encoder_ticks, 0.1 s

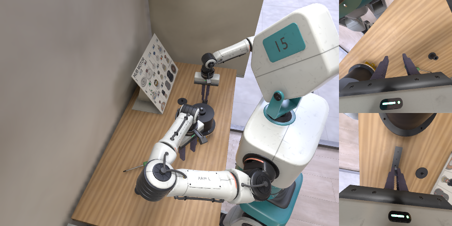R joints 107 49 -116 101 -82 75 -66, 470 -262 73, 0 0 -100, 92 40 0, 8. L joints 124 42 -113 128 111 -76 66, 330 149 161, 0 0 -100, 22 98 0, 52. Torso joints 378. Base. Camera 54 625 1052, 40 -52 -75, -82 -57 -4
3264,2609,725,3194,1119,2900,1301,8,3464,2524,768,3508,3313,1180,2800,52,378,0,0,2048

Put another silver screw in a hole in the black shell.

3294,2584,762,3194,1154,2949,1233,0,3464,2524,768,3508,3313,1180,2800,52,378,0,0,2048
